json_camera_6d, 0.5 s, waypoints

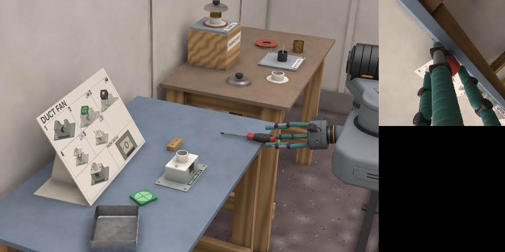R 289 37 2027, -94 4 35, 18 90 39, 54. Base. Camera 1792, 2 -89 -45
{"arm": {"position": [0.289, 0.037, 2.027], "rotation": [0.302, -0.428, 0.852, 0.181, 0.903, 0.390], "gripper": 0.054}, "base": [0.000, 0.000, 0.000]}

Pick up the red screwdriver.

{"arm": {"position": [0.285, 0.041, 2.029], "rotation": [0.329, -0.430, 0.841, 0.103, 0.901, 0.421], "gripper": 0.054}, "base": [0.000, 0.000, 0.000]}
